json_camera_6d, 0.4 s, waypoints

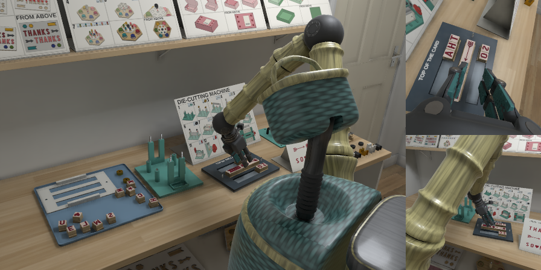R 167 97 1641, 39 61 69, 64 36 -68, 36. Camera 914, 3 -89 -45
{"arm": {"position": [0.167, 0.097, 1.641], "rotation": [0.663, -0.704, 0.254, 0.641, 0.359, -0.678], "gripper": 0.036}}

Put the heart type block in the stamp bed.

{"arm": {"position": [0.034, 0.124, 1.579], "rotation": [0.681, -0.694, 0.234, 0.615, 0.367, -0.698], "gripper": 0.036}}
